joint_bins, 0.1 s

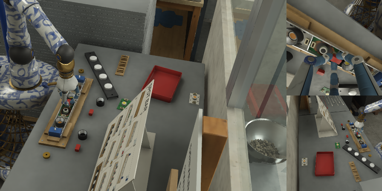R joints 86 7 49 119 -6 56 -119, 334 -225 51, 0 -1 -100, 6 100 -1, 12, tips 0 -13 145, 13 7 146, -13 7 146. Torso joints 408. Base. Camera 653 -1353 1110, 0 76 -65, 99 8 10

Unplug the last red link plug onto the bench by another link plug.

128 128 128 128 129 129 127 1 128 128 128 128 128 128 128 128 128 128 128 128 128
